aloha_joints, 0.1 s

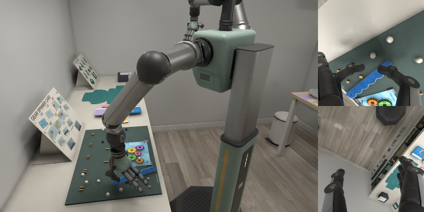R joints -33 147 29 78 -81 48 24, 556 -404 488, 0 0 -100, 0 100 0, 126, tips 0 -75 145, 23 74 147, 0 74 147, -23 74 147. L joints 71 115 -123 106 -43 -4 -81, 96 605 41, -7 -2 -100, 92 38 -7, 26, tips 0 23 129, 23 -103 129, 0 -21 131, -23 -102 129. Torso joints 831. Base. Camera -521 987 744, 65 -63 -42, -69 -72 1
[1.232, 2.014, -2.147, 1.854, -0.750, -0.070, -1.415, 0.21, 0.000, 0.023, 0.129, 0.023, -0.103, 0.129, 0.000, -0.021, 0.131, -0.023, -0.102, 0.129, -0.577, 2.563, 0.504, 1.369, -1.406, 0.833, 0.415, 1.00, 0.000, -0.075, 0.145, 0.023, 0.074, 0.147, 0.000, 0.074, 0.147, -0.023, 0.074, 0.147, 0.831, 0.000, 0.000, 0.000]

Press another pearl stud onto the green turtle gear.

[1.238, 1.998, -2.184, 1.803, -0.715, -0.049, -1.396, 0.21, 0.000, 0.024, 0.129, 0.023, -0.103, 0.129, 0.000, -0.021, 0.131, -0.023, -0.102, 0.129, -0.578, 2.563, 0.504, 1.369, -1.406, 0.833, 0.414, 1.00, 0.000, -0.075, 0.145, 0.023, 0.074, 0.147, 0.000, 0.074, 0.147, -0.023, 0.074, 0.147, 0.831, 0.000, 0.000, 0.000]
